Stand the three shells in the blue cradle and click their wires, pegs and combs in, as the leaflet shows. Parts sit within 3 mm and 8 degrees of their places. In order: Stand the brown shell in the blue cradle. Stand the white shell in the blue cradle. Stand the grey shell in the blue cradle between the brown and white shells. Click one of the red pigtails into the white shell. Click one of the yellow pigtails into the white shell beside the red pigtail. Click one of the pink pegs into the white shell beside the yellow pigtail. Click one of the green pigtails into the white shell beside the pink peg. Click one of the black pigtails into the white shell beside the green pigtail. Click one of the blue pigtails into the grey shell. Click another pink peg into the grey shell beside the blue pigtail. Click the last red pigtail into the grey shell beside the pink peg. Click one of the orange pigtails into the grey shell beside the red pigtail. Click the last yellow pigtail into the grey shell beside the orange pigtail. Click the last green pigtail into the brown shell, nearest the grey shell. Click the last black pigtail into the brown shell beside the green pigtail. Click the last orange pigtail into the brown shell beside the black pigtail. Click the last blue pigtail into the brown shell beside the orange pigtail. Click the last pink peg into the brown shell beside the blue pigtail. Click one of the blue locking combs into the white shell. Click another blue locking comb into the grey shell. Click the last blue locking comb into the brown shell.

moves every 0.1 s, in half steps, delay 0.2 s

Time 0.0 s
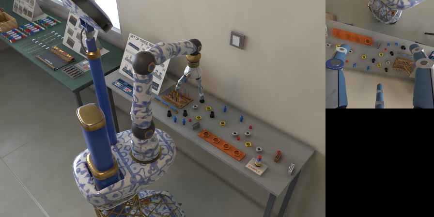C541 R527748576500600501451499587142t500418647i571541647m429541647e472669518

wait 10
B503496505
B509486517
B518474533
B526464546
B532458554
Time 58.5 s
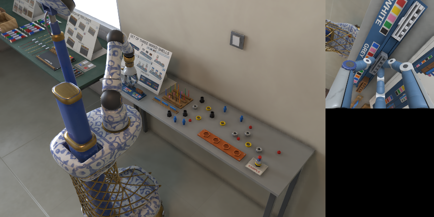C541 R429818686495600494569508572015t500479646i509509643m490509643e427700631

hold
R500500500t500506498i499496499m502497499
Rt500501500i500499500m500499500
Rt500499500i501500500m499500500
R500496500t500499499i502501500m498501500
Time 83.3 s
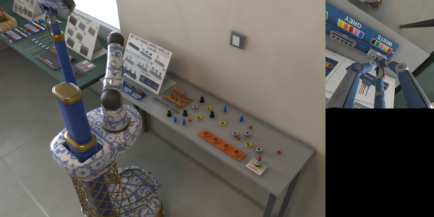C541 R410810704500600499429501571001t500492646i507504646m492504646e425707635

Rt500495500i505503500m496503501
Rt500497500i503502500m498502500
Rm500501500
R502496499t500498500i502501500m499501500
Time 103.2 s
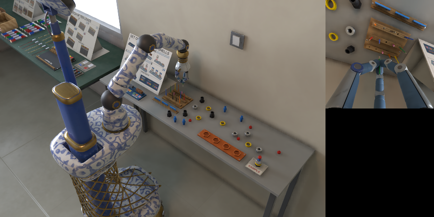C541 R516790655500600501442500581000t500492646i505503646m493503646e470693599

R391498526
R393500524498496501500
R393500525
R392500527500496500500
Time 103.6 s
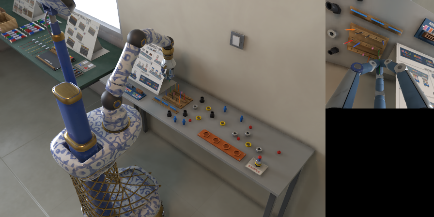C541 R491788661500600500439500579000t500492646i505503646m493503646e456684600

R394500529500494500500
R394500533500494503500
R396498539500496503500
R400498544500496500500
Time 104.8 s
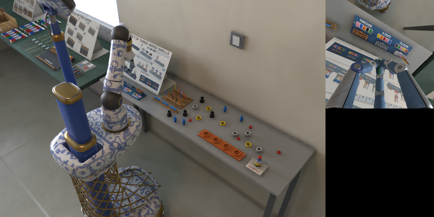C541 R426788691500600499431501572000t500492646i505503646m493503646e434689619

R442538540503498500500i491494494m510493494
R467552523503498500500
R489560509
R501552502
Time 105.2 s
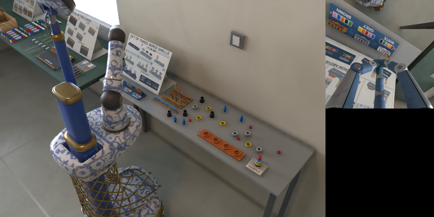C541 R413795700501600499429501571000t500492646i506503646m493503646e428698628

R502536499
R500520497
hold
hold
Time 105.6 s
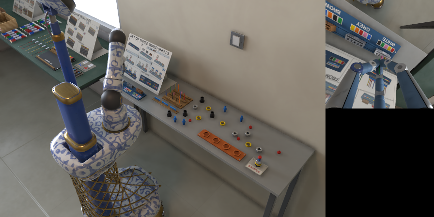C541 R413804700500600500429500571000t500492646i506503646m493503646e429701631

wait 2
R500500500
R500502497498500501500
R500506500
R502508503
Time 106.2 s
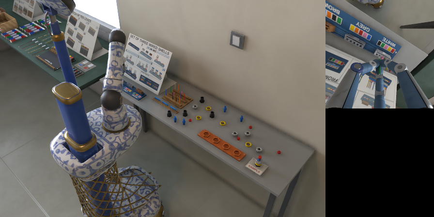C541 R413804700500600500429500571000t500492646i506503646m493503646e429701631

R501508502
R500506500
hold
hold
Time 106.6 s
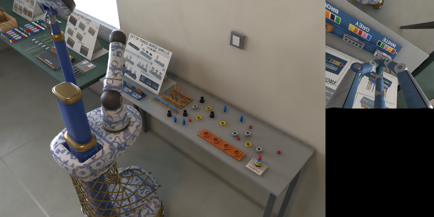C541 R413806700500600499429500571000t500492646i506503646m493503646e429702632

hold
R500510500
R502518499
R502520499
R500516500
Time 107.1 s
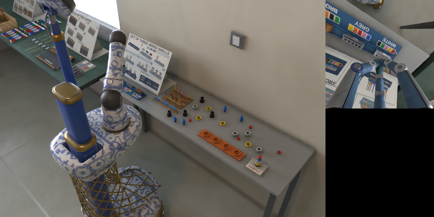C541 R413808700500600499429500571000t500492646i506503646m493503646e429703632

R498514501
R500516500
hold
hold
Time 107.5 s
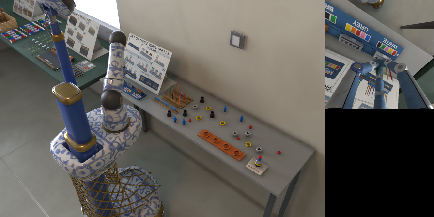C541 R413810700500600500429500571000t500492646i506503646m493503646e429704633

hold
R499510498t500505498i495497497m505497497
R499508498t500501500i499500500m501500500
Rt500499500i501500500m499500500
R500508500t500498500i501501500m499501500
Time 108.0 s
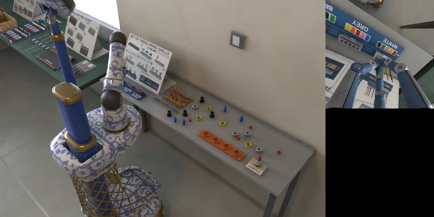C541 R413810700500600500429500571000t500492646i506503646m493503646e429704633

Rt500498500i502501500m498501500
Rt500497500i502501500m498501500
Rt500496500i505503500m496503500
Rt500495500
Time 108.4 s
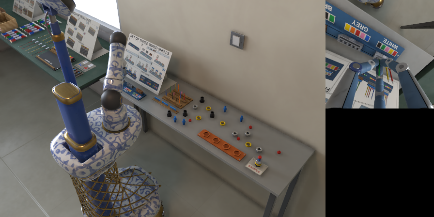C541 R413811700500600499429500571005t500489647i508504646m491504646e429705634

Rt500497500
Rt500499500
R500496500
R500480500
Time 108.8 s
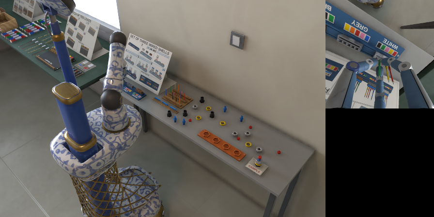C541 R413811700500600499429500571013t500485647i513507646m488507646e429705634

R502462499
R502438499
R506424495500502500500
R530436480500506500500
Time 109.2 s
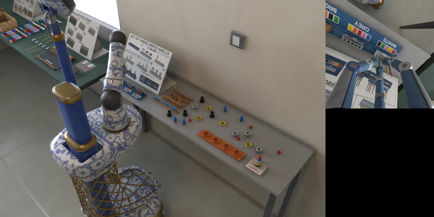C541 R413803700500600499429500571013t500485647i513507646m487507646e429701631

R559456462500510500500
R579478449500514500500
R589494442498514501500
R592500439498516501500
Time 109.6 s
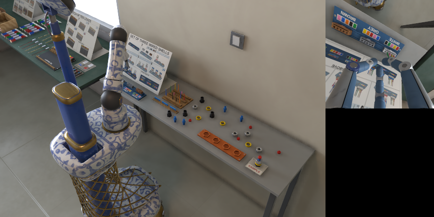C541 R425793693500600501434499575013t500485646i513507646m487507646e434692622

R595500440499516498500
R594498438499516498500
R594498438497516500500
R592500439498516501500
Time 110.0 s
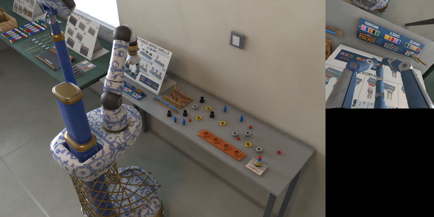C541 R442793682500600500442499582013t500485646i513507646m487507646e439687614

R592500442500516500500
R592500439499516498500
R592500439499514498500
R595500440499516498500
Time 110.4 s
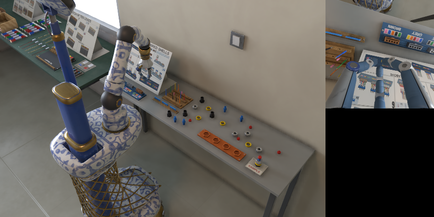C541 R465793667499600501454499589013t500485646i513507646m487507646e447682604

R595500440500516500500
R592498439500516500500
R592500439499516498500
R586506444499516498500
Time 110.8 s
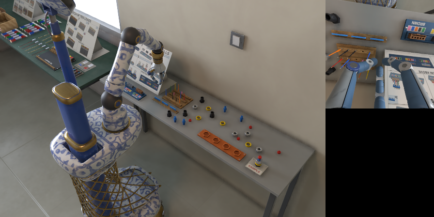C541 R485793654499600501465499594013t500485646i513507646m487507646e453681597

R576514451500514500500
R548524468
R521530484499502498500
R505520496
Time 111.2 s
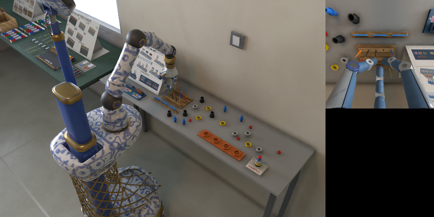C541 R501796644499600501474499596013t500485646i513507646m487507646e460684594

hold
hold
hold
hold
R500514500
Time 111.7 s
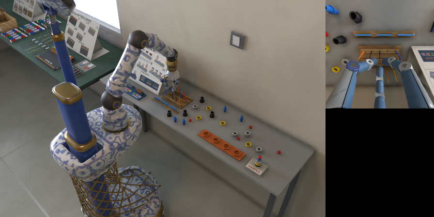C541 R502799643500600500474500596013t500485646i513507646m487507646e461684595

R500530500e507512515
R500544500e511518521
R499554498
R500548500500500500500
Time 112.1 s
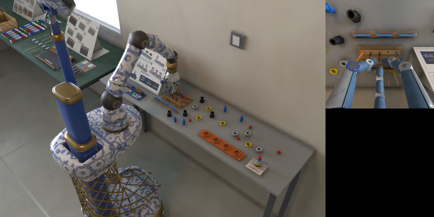C541 R501804643500600500474500596013t500485646i513507646m487507646e462687598

R500534500
R500516500
hold
hold
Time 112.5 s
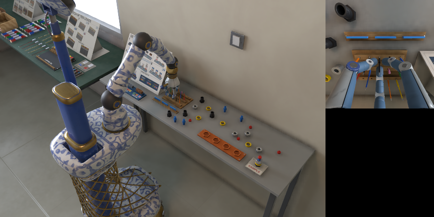C541 R501812643500600500474500596013t500485646i513507646m487507646e465690601

Rt500503500i498499500m502499500
Rt500505500i496498500m504498500
Rt500505500i496498500
Rt500505500i496498500m504498500
Rt500505500i496498500m504498500
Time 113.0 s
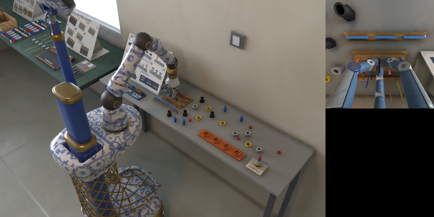C541 R502812643500600500474500596007t500489647i510506647m490506647e465690601

Rt500505500i496498500m504498500
Rt500502500i497499500m502499500
Rt500503498i495497497m504497497
Rt500506496i491495494m508495494
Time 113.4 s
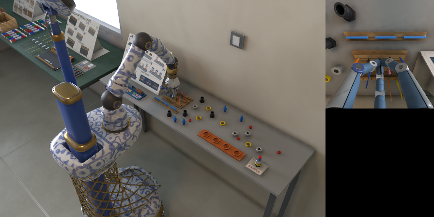C541 R502812643500600500474500596001t500493647i508505648m492505647e465690601

Rt500508495i489493492m511493492
Ri490494493m511494493
R500498500m511495494
R500484500i490495494
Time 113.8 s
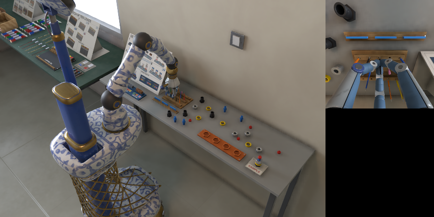C541 R502812643500600500474500596000t500494646i506503646m493503646e465690601

R500466500
R499444498
R498426501
R490416507
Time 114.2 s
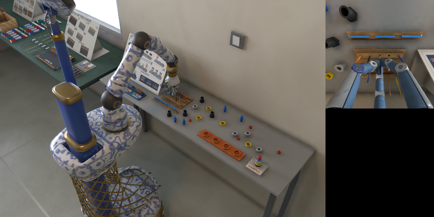C541 R501805643500600500474500597000t500494646i507503646m493504646e462687598

R477420515498498501500
R449444532498492501500
R425470547500484500500
R413488554500482500500
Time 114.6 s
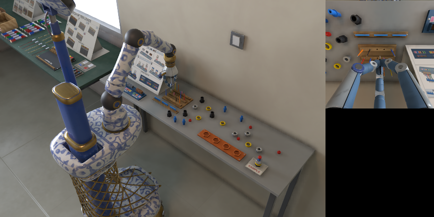C541 R496789647500600500471500596000t500494646i507503646m493504646e454681594

R410496557500484500500
R410500557498484501500
R413502557500484503500
R411500558501484502500
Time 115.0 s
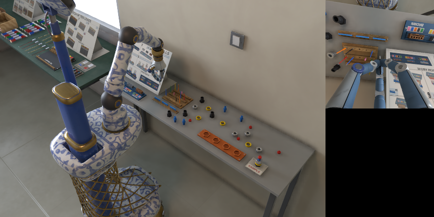C541 R477788659501600500459501591000t500494646i507503646m493504646e448680598

R410500557501484502500
R410500557500484500500i490496494
R410500557500484500500
R411500555501484502500
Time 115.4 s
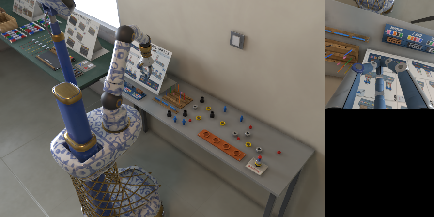C541 R457788671500600499449501586000t500494646i507503646m493504646e443682605

R411500555501484502500
R413500557503484500500
R410500557503484500500
R410498557501484502500
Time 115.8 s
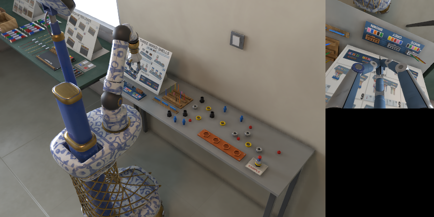C541 R440788682500600499440500580000t500494646i507504646m493504646e439684610

R416504555500484500500
R433526544500488500500
R452548529503492500500
R477556515503496500500
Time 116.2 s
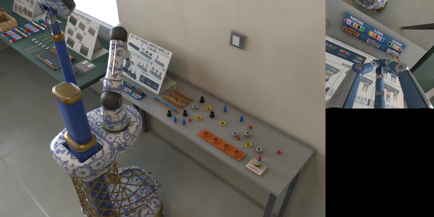C541 R420790695500600499430501572000t500494646i507504646m493504646e432692623

R490554507
R494544505
R494532505
R495516504m512496493
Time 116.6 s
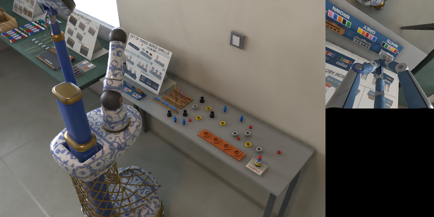C541 R416801697500600500429500570000t500494646i507504646m493504646e430697627

hold
hold
hold
hold
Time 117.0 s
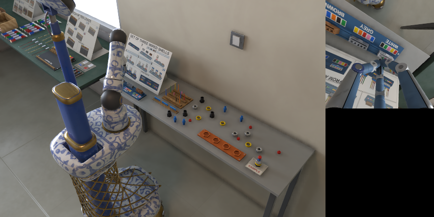C541 R415804698500600500429500571000t500494646i507504646m494504646e430699629

R500502500
R500506500
R501508502
R501508502
R500506503
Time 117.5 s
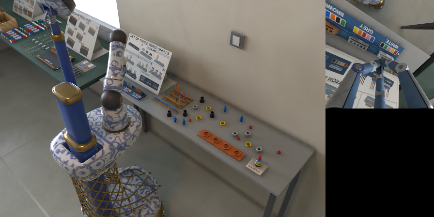C541 R415805698500600500429500571000t500494646i507504646m494504646e430700629

R500506500
R500504500
hold
Ri489496494m511495494
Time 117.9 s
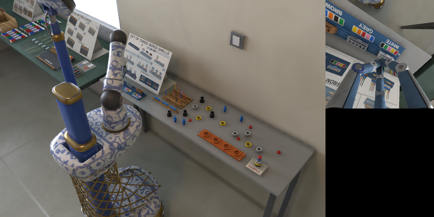C541 R416806698500600500429500571000t500494646i507504646m494504646e430701630

hold
R500502500
R502508499501500502500
R500516497
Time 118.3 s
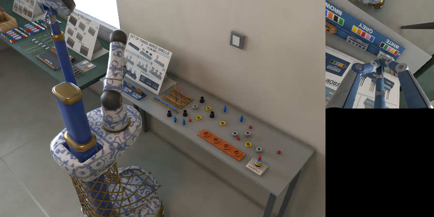C541 R415806698500600500429500571000t500494646i507504646m493504646e430701630

R500518497
R500518500
R500516500
R500516500
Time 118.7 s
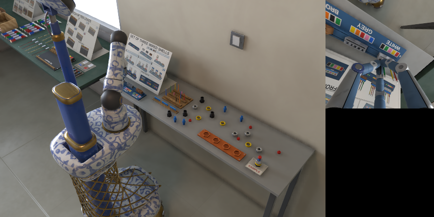C541 R416810698499600501429499571000t500495646i507504646m493504646e430702631

R500516500
hold
hold
R500512500t500503498i494498497m506498497
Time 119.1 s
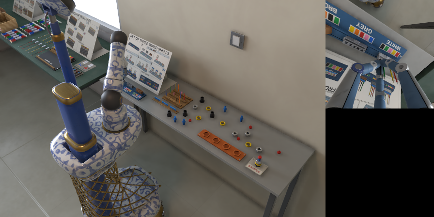C541 R416810698499600501429499571000t500495645i507504646m493504646e430702632

R500508500t500499500i499500500m500500501
Ri501500500m499500500
Rt500499500i501501500m499501500
Rt500498500i502501500m498501500
Rt500497500i502502500m498502500
Rt500496500i503502500m497502500
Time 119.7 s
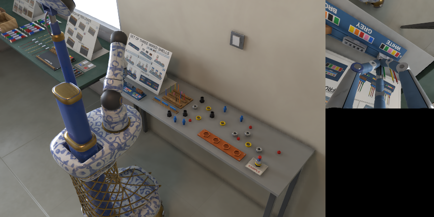C541 R416810698499600501429499571002t500493646i509505646m492505646e430702632

Rt500496500i503502500
R500498500i502501500
Rt500498500
Rt500498500
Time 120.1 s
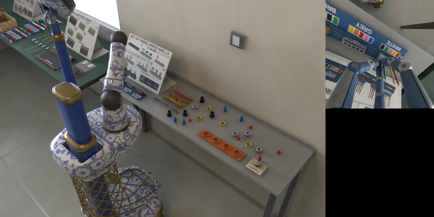C541 R416811698499600501429499571011t500488646i512507646m488507646e430703632

Rt500498501
R500490500i501500501
R500476500
R502454499m499500500
R502432499
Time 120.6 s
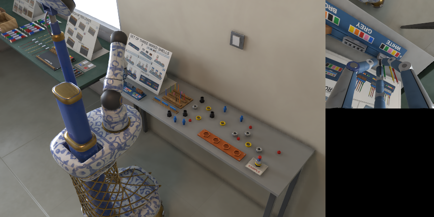C541 R415809698499600501429499571013t500485647i513507647m488507646e430702631

R515430491500502500500
R542444475499504498500
R566466462497504500500
R581484451498506501500
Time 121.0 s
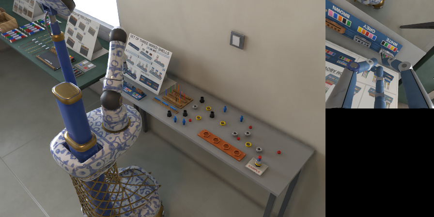C541 R420795696500600501430499571013t500485647i513507647m487507646e432694624

R588496447500506500500
R591500445499506498500
R590500446497506500500
R590500446498506501500
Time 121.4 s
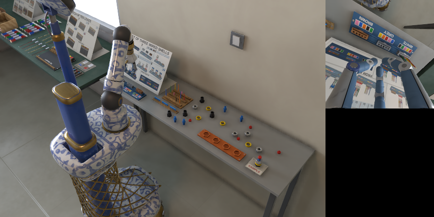C541 R438794685500600501433499574013t500485647i513507647m487507646e439688615

R593500444500506500500
R591500445499506498500
R593500446499506498500
R590500446497506500500
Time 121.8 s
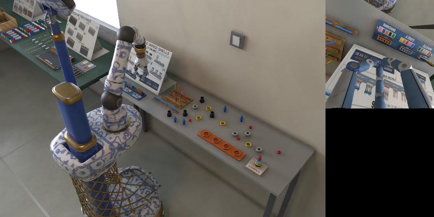C541 R458794673500600501437499577013t500485647i513507647m487507646e446684607

R590498446497506500500
R591498445500506500500
R587502449500506500500
R582508452499506498500
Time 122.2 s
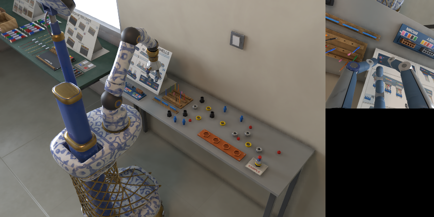C541 R478793661499600500440499580013t500485647i513507647m487507646e453683600

R562516465499504498500
R531524481
R510524493
hold
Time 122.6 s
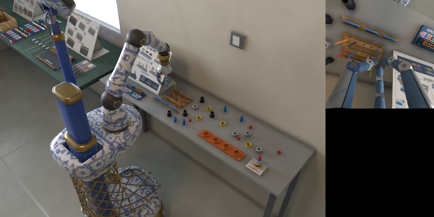C541 R491797654500600500443500582013t500485647i513507647m487507646e458685598

R500502500
hold
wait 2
R498514501
R497530500
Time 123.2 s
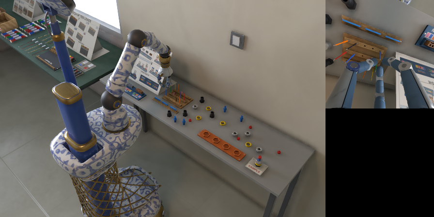C541 R491798654500600500443500582013t500485647i513507647m487507646e459685598

R497546500
R498554501
R500548500
R500534500
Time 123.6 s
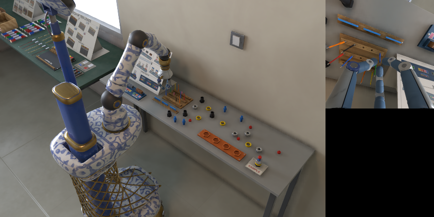C541 R491806654500600500443500582013t500485647i513507647m487507646e462689602

R499518498
hold
hold
Rt500503500i497499500m502499500
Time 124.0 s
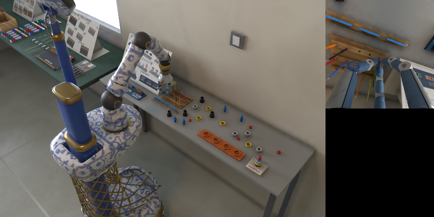C541 R491812654500600500443500582013t500485647i513507647m487507646e463691604

Rt500505500i495497500m504498500
Rt500505500i495497500
Rt500505500i495497499m504498500
Rt500505500i494497499m504498500
